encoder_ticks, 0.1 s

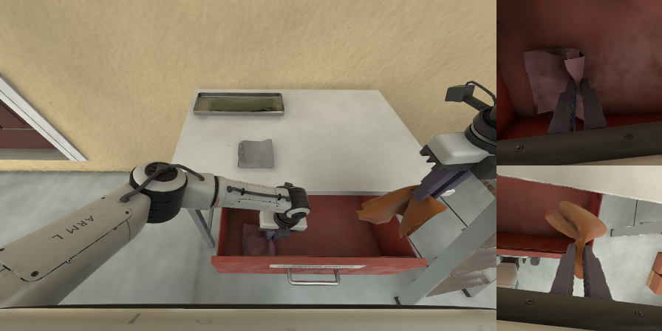R joints 97 80 -92 123 88 -99 43, 354 -389 962, 0 -14 -99, -1 -99 14, 12. L joints 62 -13 -112 62 70 -73 84, 357 -77 659, 0 14 -99, 0 -99 -14, 10. Torso joints 367. Base. Head 0 52. Camera 145 0 1329, 62 0 -79, 0 -100 0
3151,2963,1003,3450,3047,925,2534,12,2757,1902,778,2754,2849,1214,3008,10,367,0,0,2048,2049,2639

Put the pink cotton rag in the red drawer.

3151,2963,1003,3450,3047,925,2534,7,2757,1902,778,2755,2849,1215,3008,28,367,0,0,2048,2049,2640
